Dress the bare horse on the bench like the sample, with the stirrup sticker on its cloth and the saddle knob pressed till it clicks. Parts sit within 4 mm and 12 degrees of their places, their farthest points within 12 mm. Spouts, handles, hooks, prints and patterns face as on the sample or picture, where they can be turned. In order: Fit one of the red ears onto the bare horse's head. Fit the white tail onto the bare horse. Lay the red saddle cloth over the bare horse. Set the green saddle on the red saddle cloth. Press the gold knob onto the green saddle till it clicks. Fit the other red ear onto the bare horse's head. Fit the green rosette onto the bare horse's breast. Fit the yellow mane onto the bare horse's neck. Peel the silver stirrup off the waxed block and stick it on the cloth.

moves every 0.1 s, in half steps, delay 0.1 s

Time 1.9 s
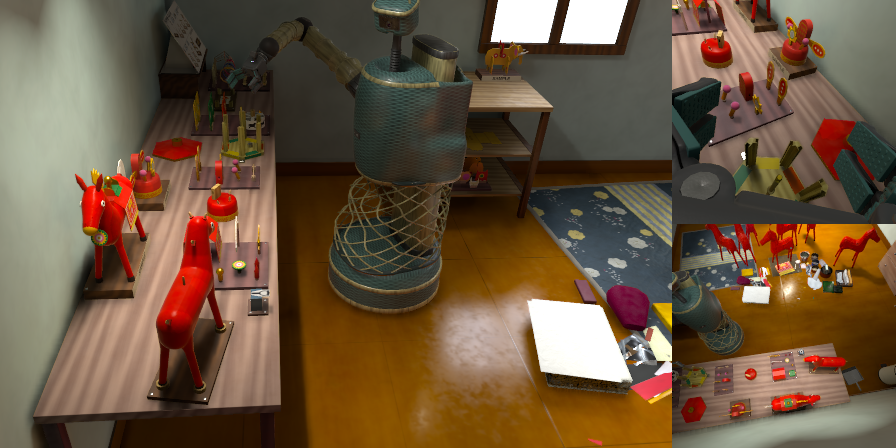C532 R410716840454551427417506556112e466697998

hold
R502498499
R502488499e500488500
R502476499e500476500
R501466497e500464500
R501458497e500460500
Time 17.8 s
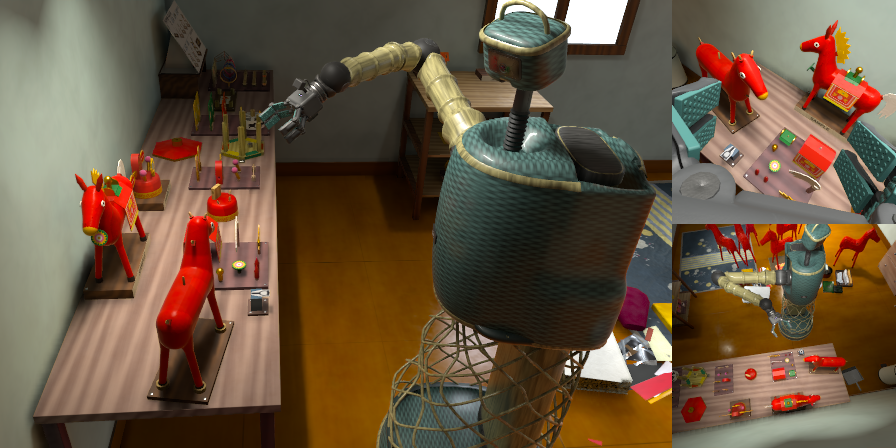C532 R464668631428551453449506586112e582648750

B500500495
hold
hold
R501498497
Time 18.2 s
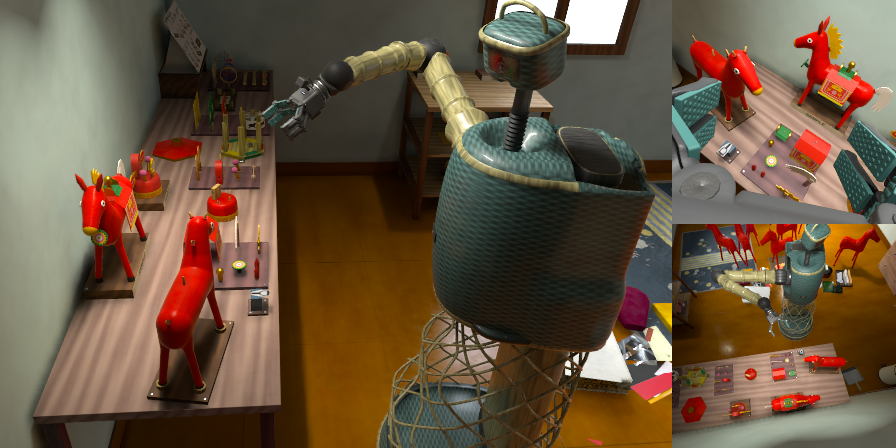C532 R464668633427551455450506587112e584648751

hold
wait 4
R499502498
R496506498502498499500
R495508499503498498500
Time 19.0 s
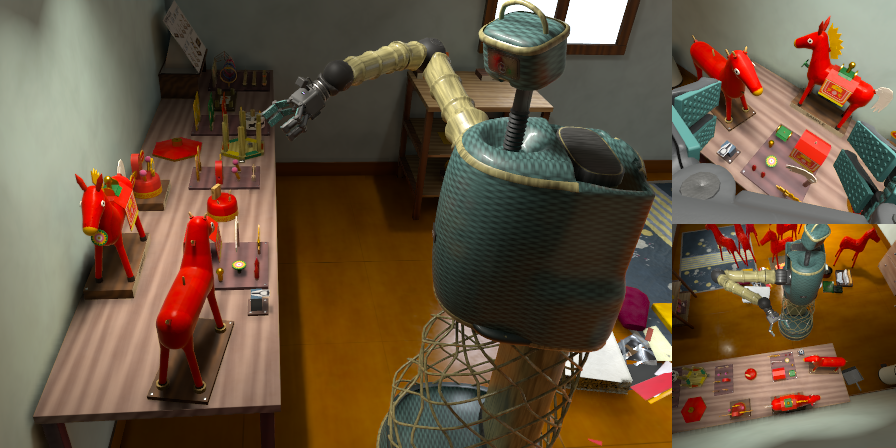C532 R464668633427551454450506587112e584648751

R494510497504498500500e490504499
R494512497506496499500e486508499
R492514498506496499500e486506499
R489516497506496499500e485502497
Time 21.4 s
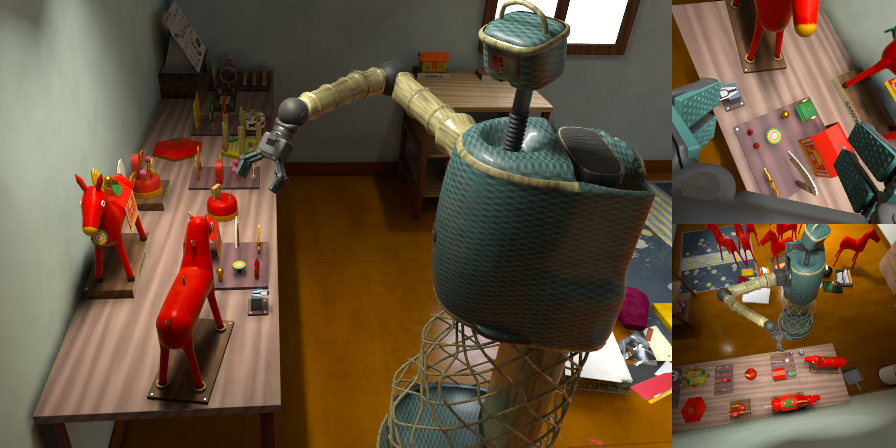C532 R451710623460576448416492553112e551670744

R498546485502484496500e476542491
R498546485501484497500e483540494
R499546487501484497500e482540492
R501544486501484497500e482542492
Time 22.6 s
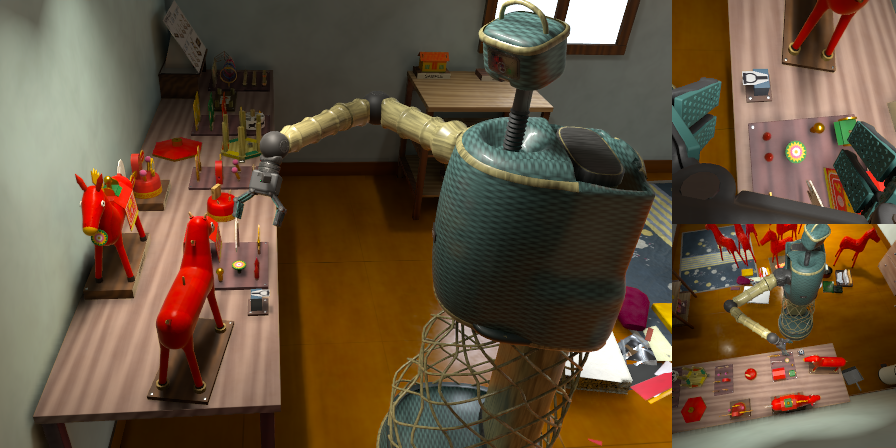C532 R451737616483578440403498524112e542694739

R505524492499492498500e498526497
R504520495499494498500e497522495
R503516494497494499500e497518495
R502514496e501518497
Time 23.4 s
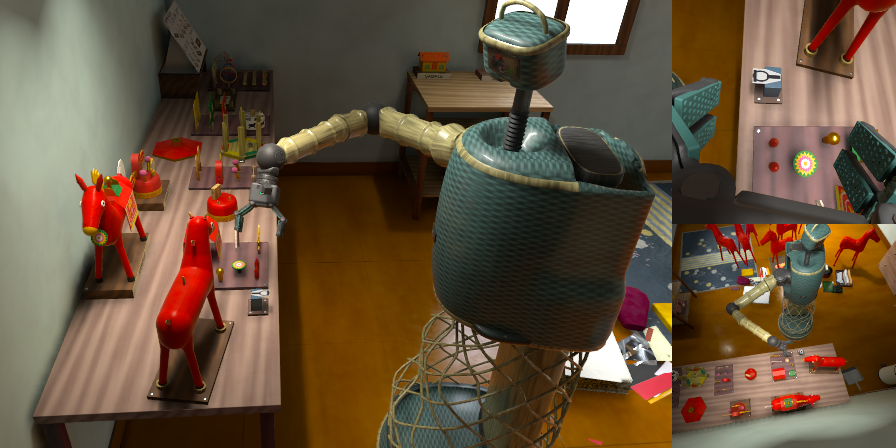C532 R453745614490577437401500516112e541701738

R502500499
hold
hold
R498508501
R497522506500500500460
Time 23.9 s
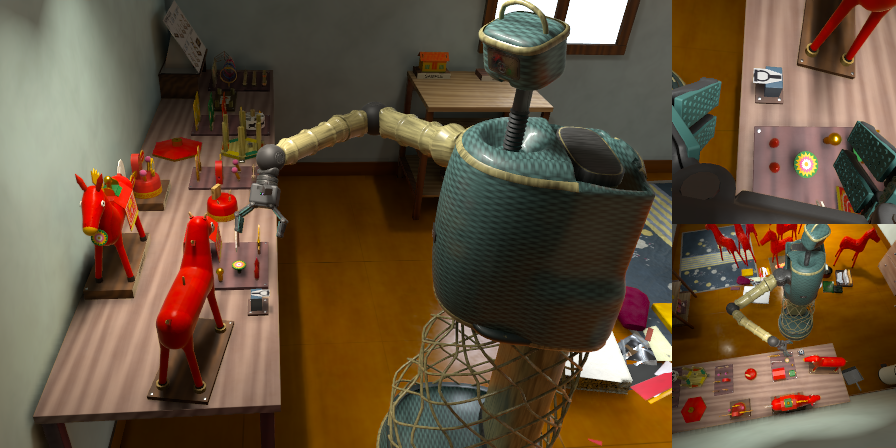C532 R453745614490577437401500516112e541701738

R493544509499500498460
R492560510499502498460
R491566505500502500460e501530495
R494564501500502500469e501530495
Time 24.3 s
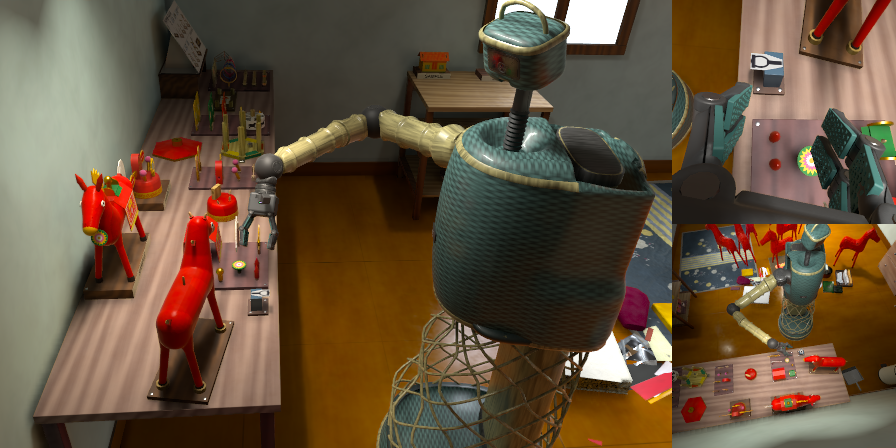C532 R451757616490576436401501516056e542706737

R495548496e495522491
R497532495
R500514496501500502500
hold
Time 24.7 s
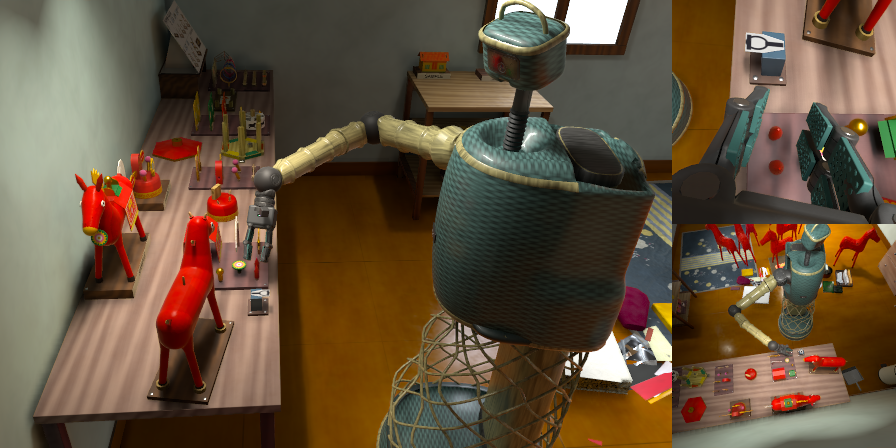C532 R450765615490576436401501517040e541709736

hold
hold
R501506497
R500516496
R499528494502500499500
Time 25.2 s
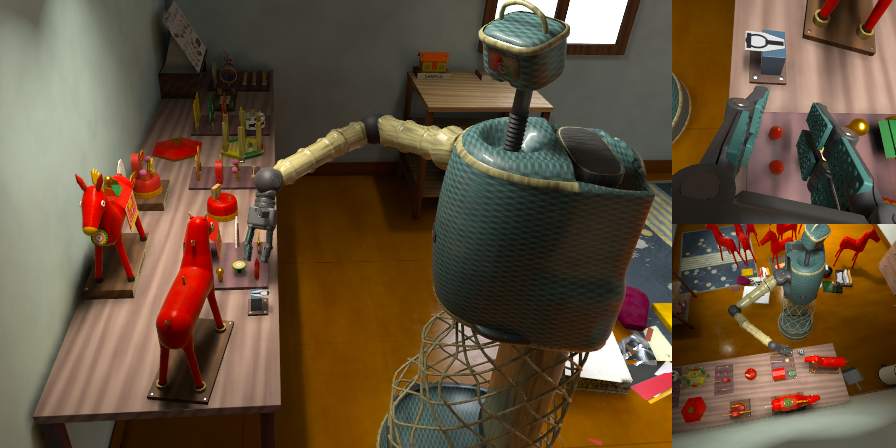C532 R450765615489576436401500517040e541709736

R498536492
R499536491
R498530492
R499518494
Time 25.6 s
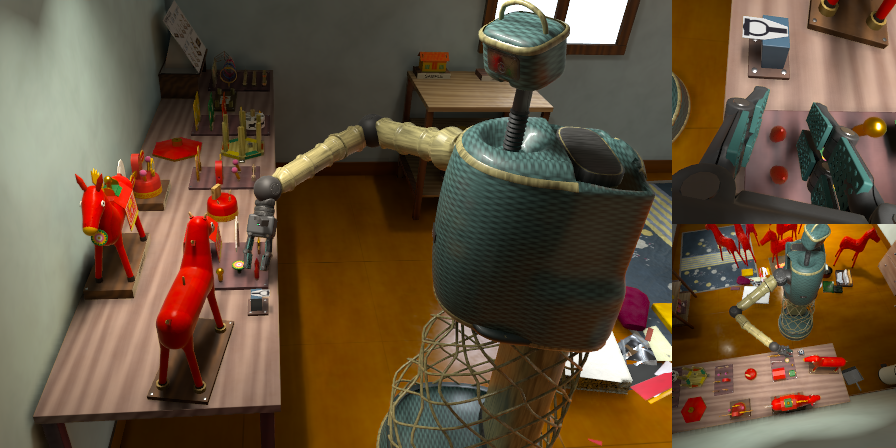C532 R450772614490577437401501517040e540712734

R500512496
hold
hold
R500500500500500500470
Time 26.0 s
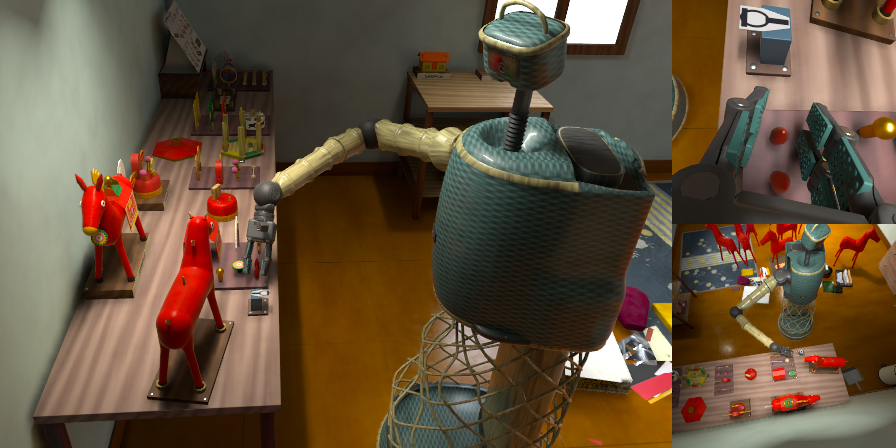C532 R450775613490577437401501517040e539713734

hold
hold
hold
hold
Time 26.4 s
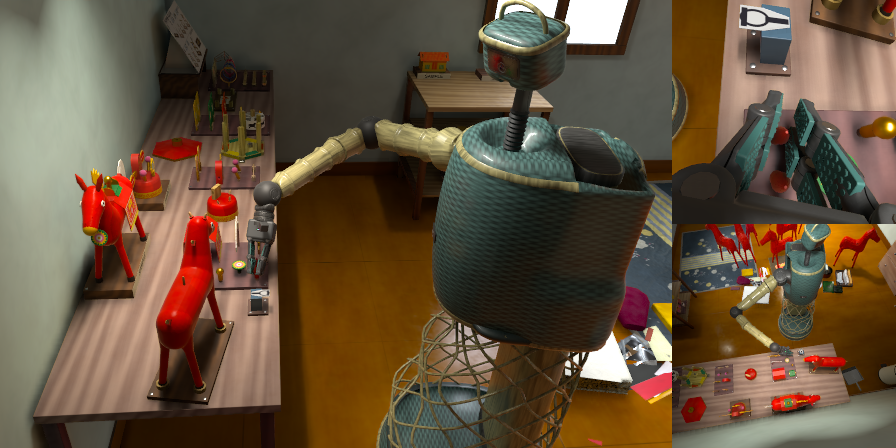C532 R450775613490577437401501517015e539713734

R502500499500500500494
hold
hold
hold
R499488498
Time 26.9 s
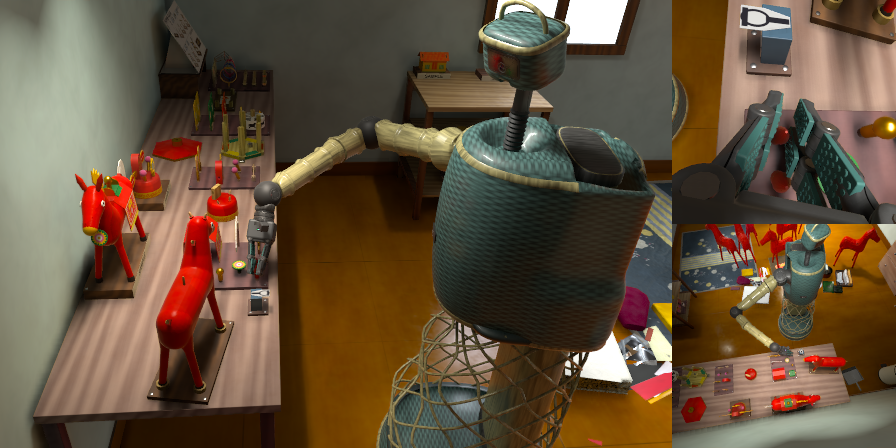C532 R450775613490577437401501517015e540713734

R499476498
R500468500
R500462500e502492503
R498448497
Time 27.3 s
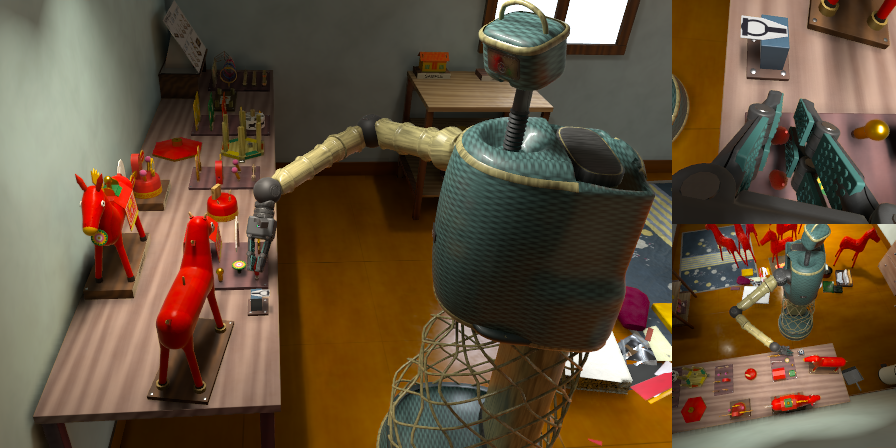C532 R450771613490577437401501517015e539711734

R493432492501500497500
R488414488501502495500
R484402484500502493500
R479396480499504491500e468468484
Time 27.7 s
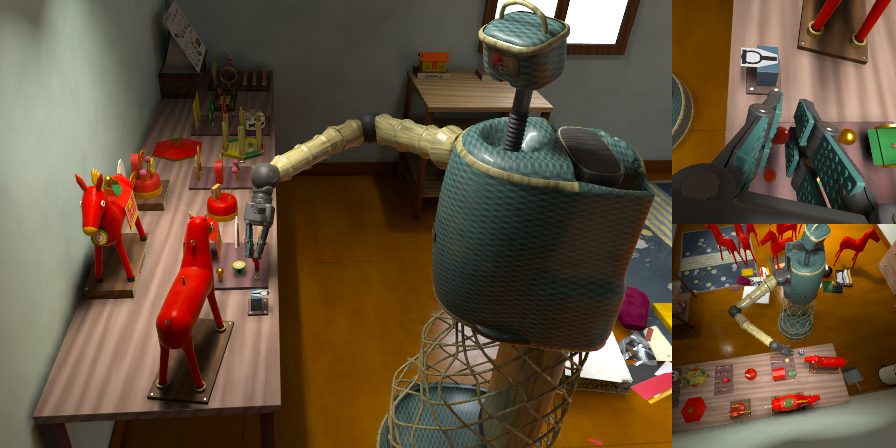C532 R449757612491577437402502518015e537706734

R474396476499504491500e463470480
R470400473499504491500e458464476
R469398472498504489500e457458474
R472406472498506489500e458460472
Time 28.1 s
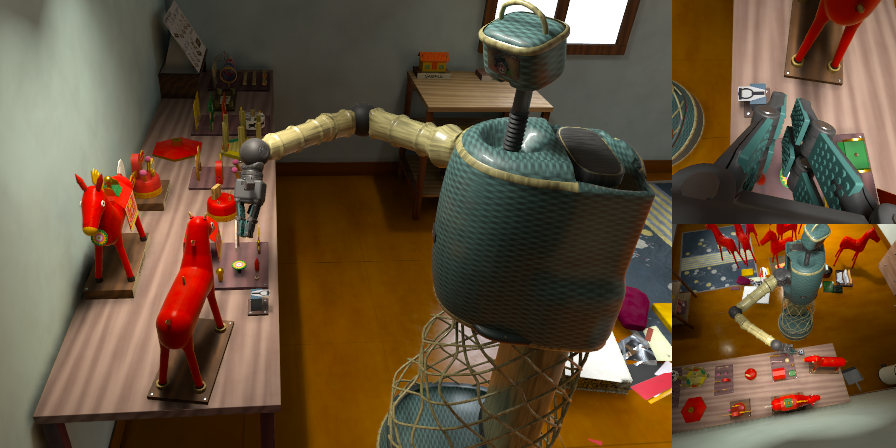C532 R443735607494578437402509520008e529699730

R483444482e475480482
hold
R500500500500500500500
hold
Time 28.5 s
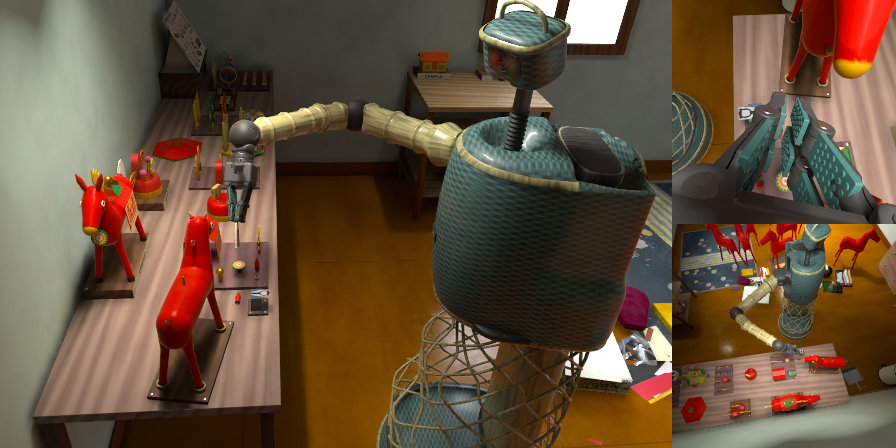C532 R439722603496578437404514523008e524693726

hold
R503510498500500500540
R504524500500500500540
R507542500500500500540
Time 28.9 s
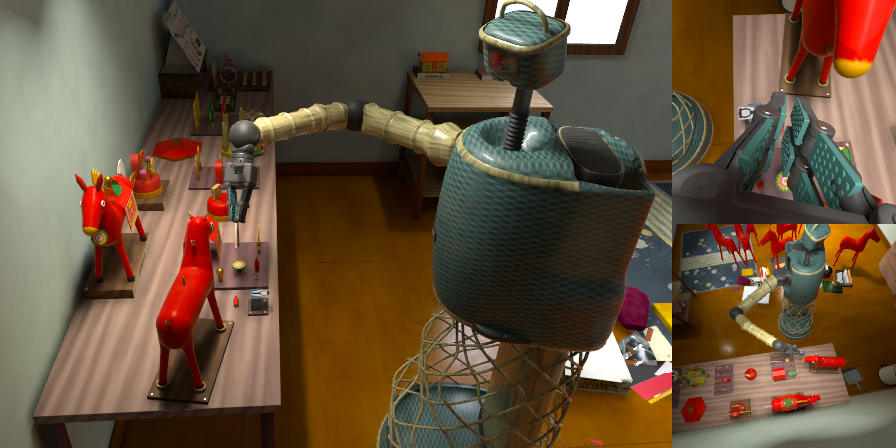C532 R440724603496578437404514523012e524694726

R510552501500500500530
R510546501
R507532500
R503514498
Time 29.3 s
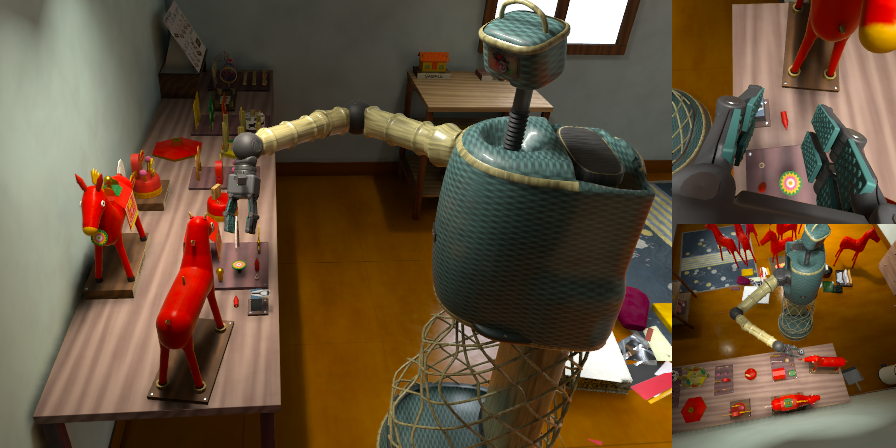C532 R441733604496578437404514523050e526698727

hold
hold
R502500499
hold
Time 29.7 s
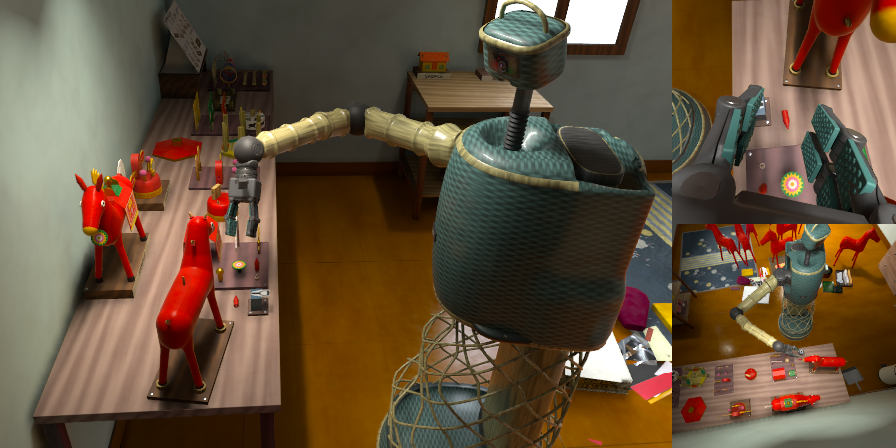C532 R442735604496578437404514523050e526698727

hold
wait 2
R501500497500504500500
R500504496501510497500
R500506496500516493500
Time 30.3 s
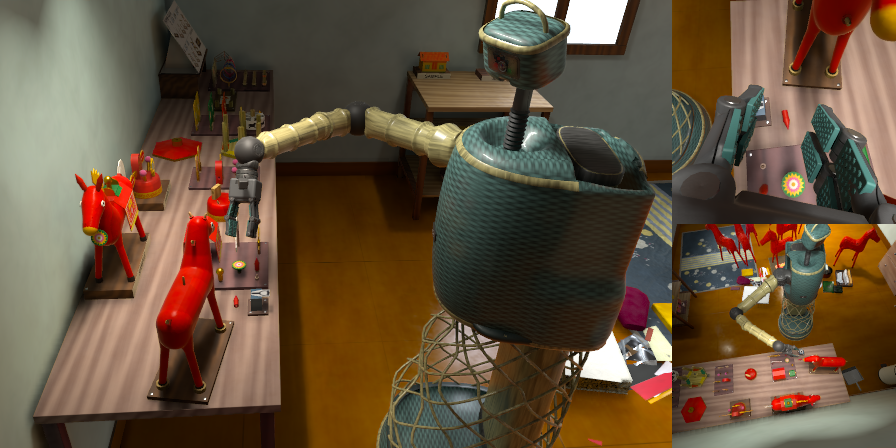C532 R442735603495578437404514525050e526698727

R500506496499524491500
R499508494500530488500e505500504
R499510494502534487500e500500500
R499510494502536487500
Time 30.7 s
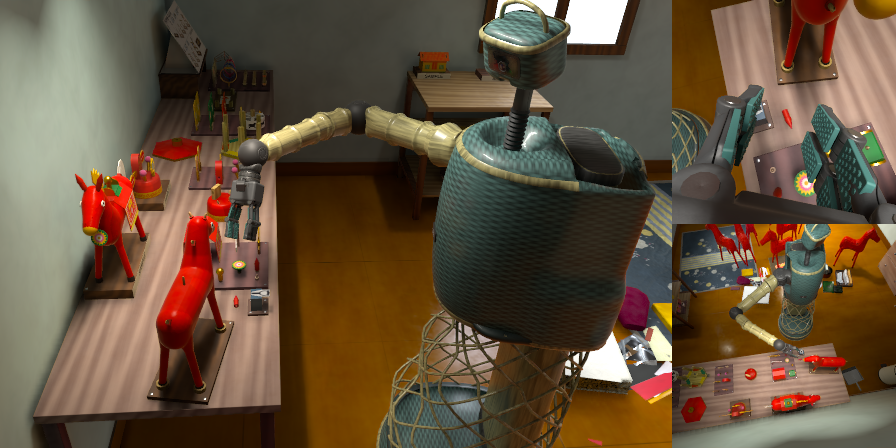C532 R441737602489579439412521543050e527697728

R497510495500536488500
R498510497500536488500
R500510496502534487500
R499510494502534487500
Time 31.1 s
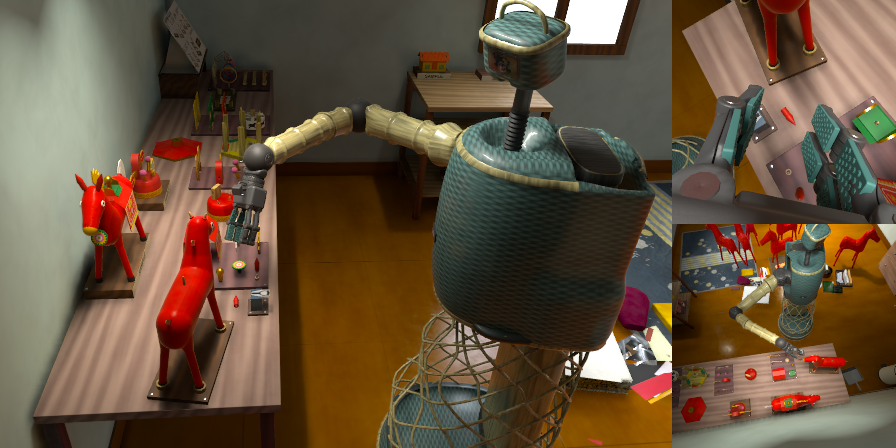C532 R441739602480581445431529567050e526695728

R499512494499536487482
R499510494499536487500e495500496
R497510495502536487500e491502493
R497512495502536487500
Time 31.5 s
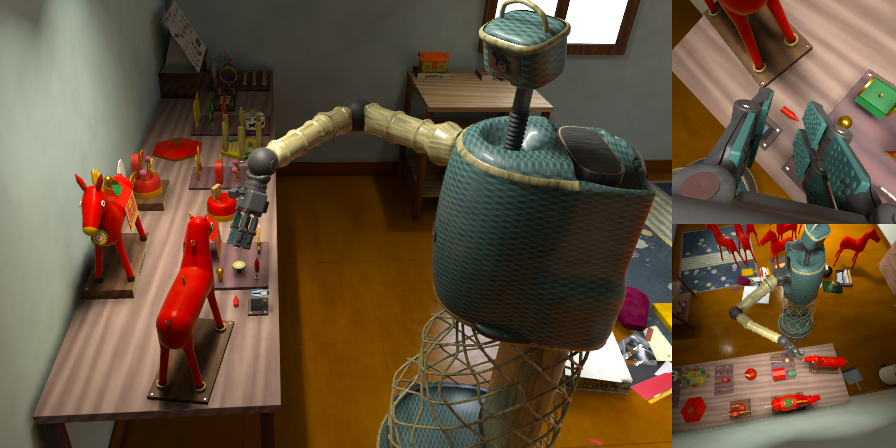C532 R440742601474583451455534583032e525694727

R499514494502536487500
R500510496502534487500
R500510496499534487500
R499512494499536487500
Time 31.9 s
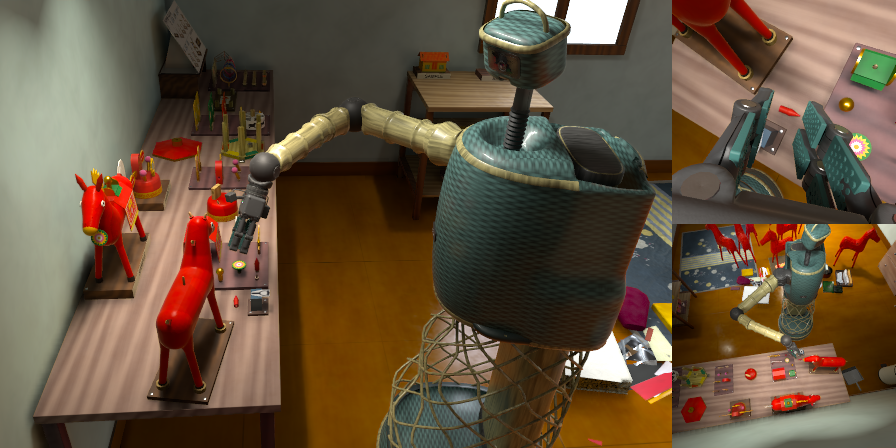C532 R440744600470586459482537591032e522693724

R497514495502536487500
R497512495502536487500
R500514496502536487500e483508482
R500514496502534487500
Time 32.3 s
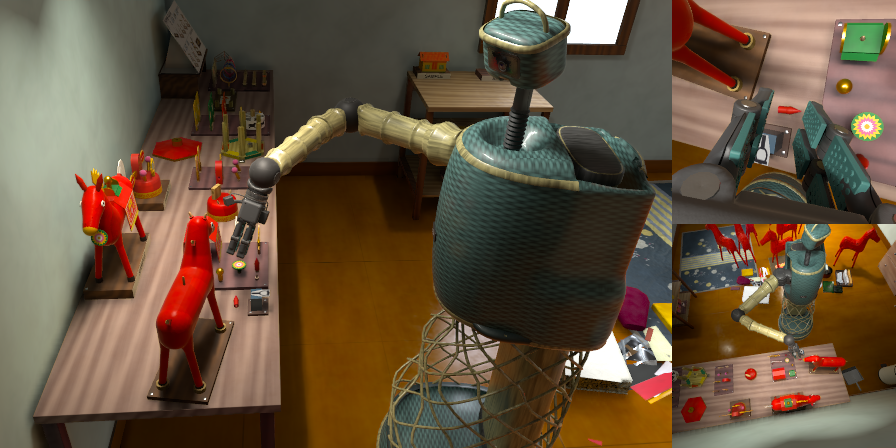C532 R440747599469589467507536593032e519693722

R497514495501534486500
R497514495501536486500
R499514494502536487500
R500516496500536488500
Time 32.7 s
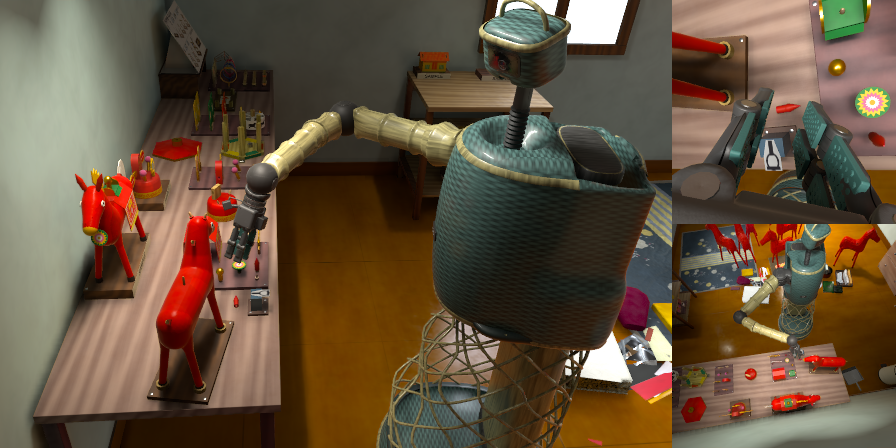C532 R439751598471593477538533586032e514694716

R499516494500536488500
R499518494502534487500
R499516494502534487500e480508477
R499518494502536487500e481516476
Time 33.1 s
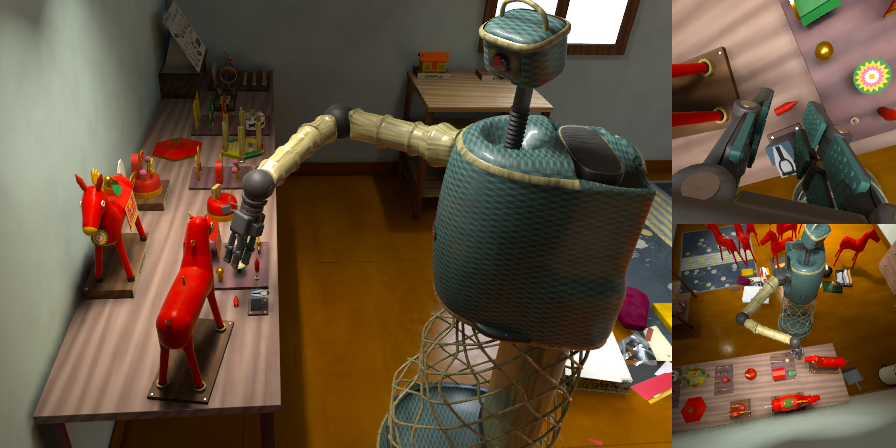C532 R439754597474595484560529575032e511694713

R500518496501536486500e481512476
R500518496501534486500e482506478
R499522494502536487500e482510478
R499522494500536488500
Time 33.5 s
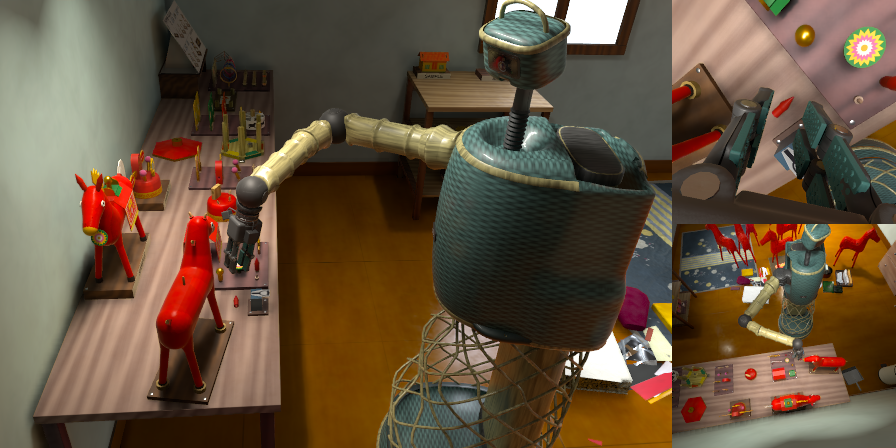C532 R438759596481598492582520553032e506697707

R500526493502534487500
R499530494502534487500
R499538494502534487500
R497546495500532488500
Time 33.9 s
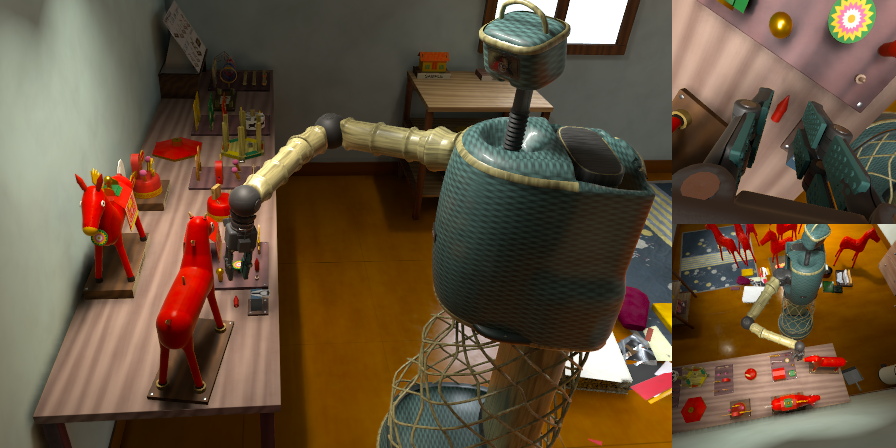C532 R438764595488599496594513533032e503699703

R497550495499526491500
R498544497500516496500e497528488
R499534498e500524493
R500518500500502500500
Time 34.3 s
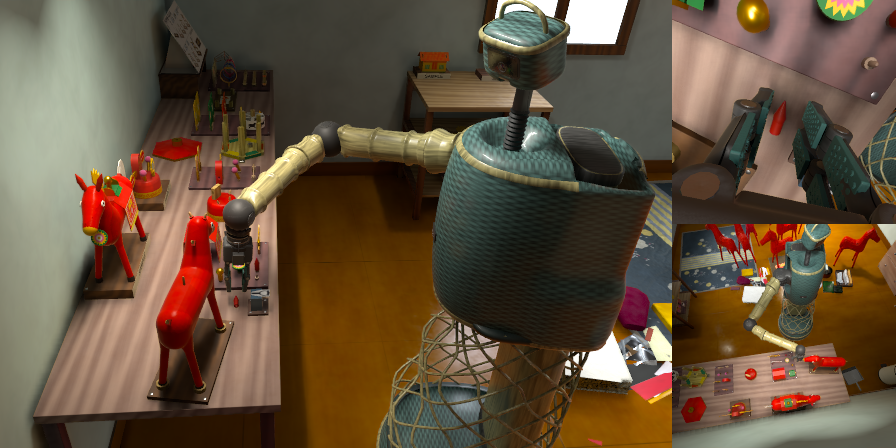C532 R438774594493600498598507517032e502705699

R500504500
hold
hold
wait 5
R498508501
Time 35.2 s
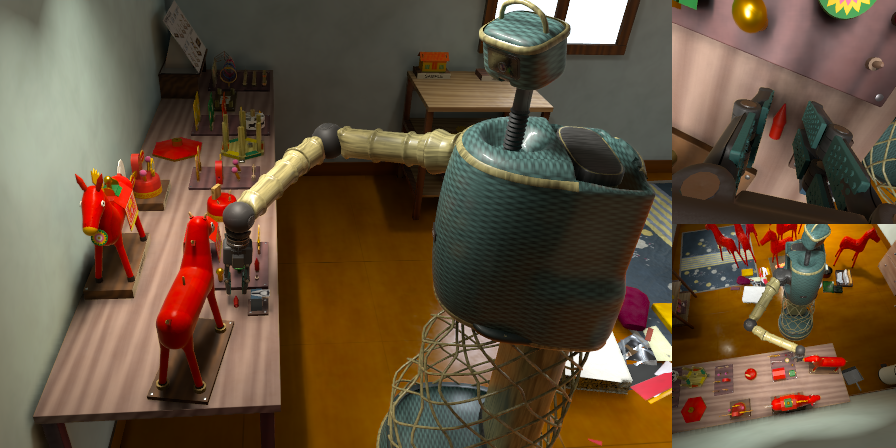C532 R438776594493600498598507517032e502706699

R498520501499500498500
R497532499
R497536499
R499530498
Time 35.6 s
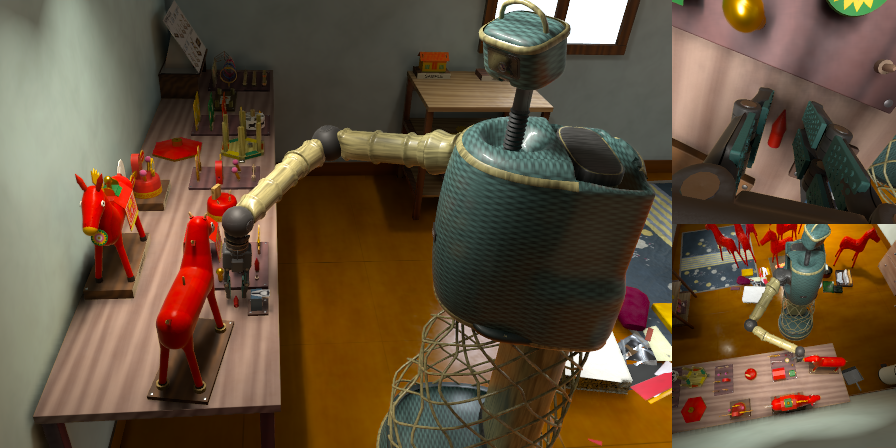C532 R437781594494600498598506517032e502708698

R499518498
hold
R500502500
R500500500500500500478
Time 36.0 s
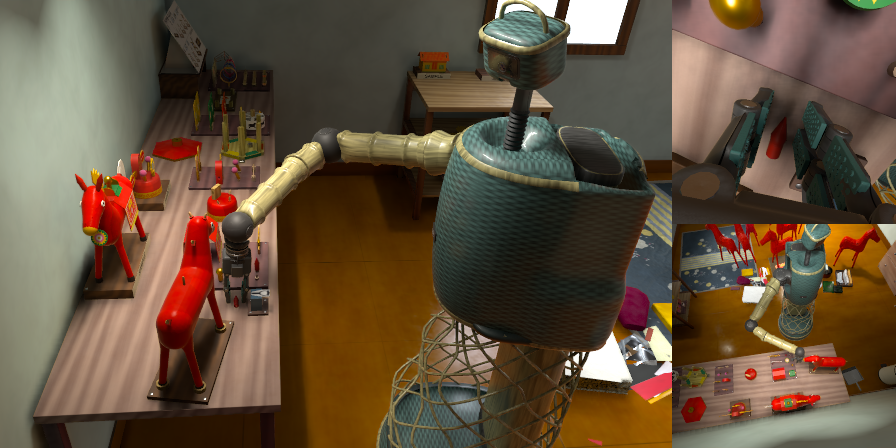C532 R437784594494600498598506517032e502710697

hold
hold
hold
hold
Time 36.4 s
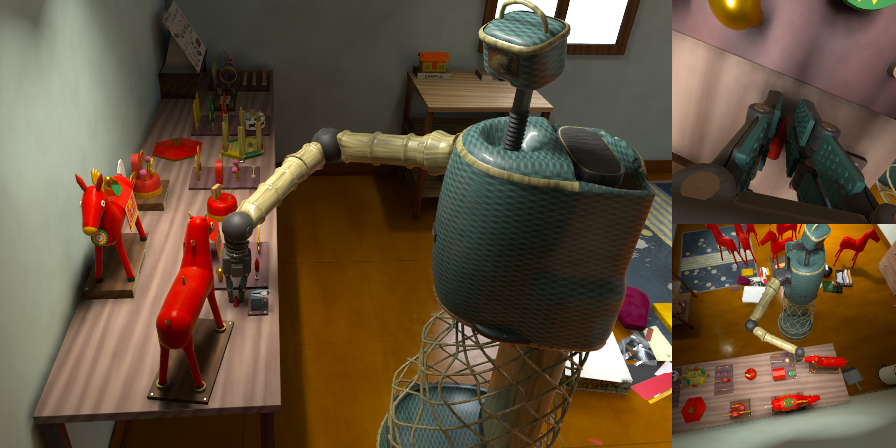C532 R437784594494600498598506517016e502710697

R502500499500500500493
hold
hold
hold
R500486500
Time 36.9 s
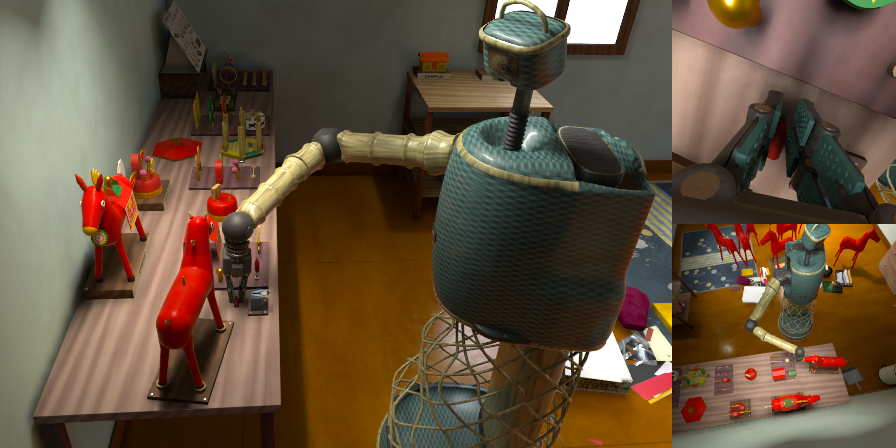C532 R437784594494600498598506517015e502710697

R501472502
R504454502505494504500e499480505
R503442505508488509500
R502422515511482514500
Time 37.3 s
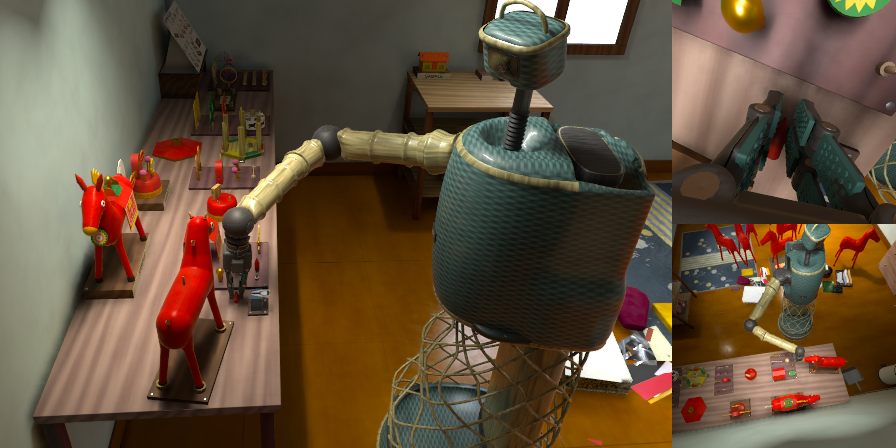C532 R437777594492600499598508520015e502705699

R502410527516478519500
R498402532517474520500e508436525
R491400531517474520500e510438524
R485400530518474519500e510438522
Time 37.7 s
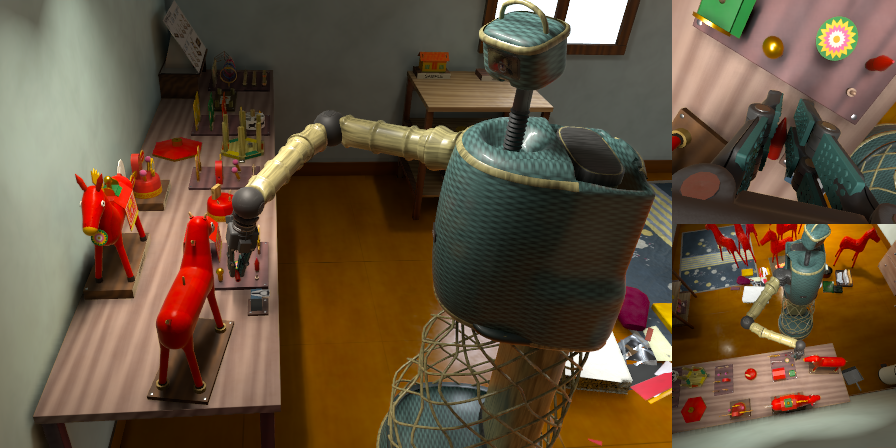C532 R437760599479598506592518535015e503695703

R482400525519474521500e508442514
R480402521518474522500
R480404517518474522500
R478406513518474522500
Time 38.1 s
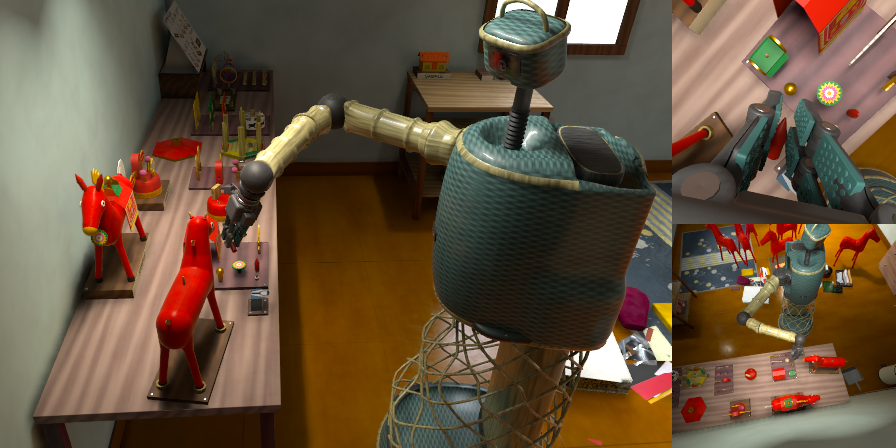C532 R433736606460591513577526558015e506679708

R475406508518474522500
R474406504517474520500e510452506
R476406498518474522500e508456502
R474410492518474522500e505462501
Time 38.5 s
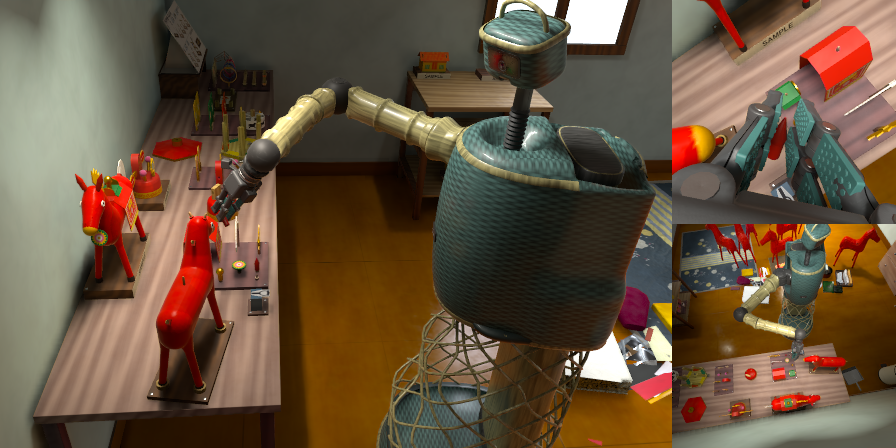C532 R427716607443581514560529575015e508668709

R473410486518474522500
R472414477518474522500
R472416468518474522500
R469420456518474522500
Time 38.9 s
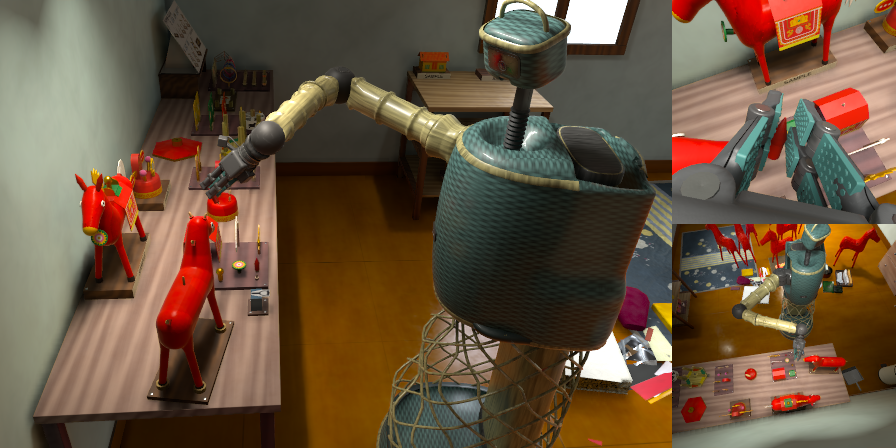C532 R422699604430570512542527587015e508661709

R467424440516472523500
R469434423516472523500
R471446412517474520500e470478450
R475466403517474520500
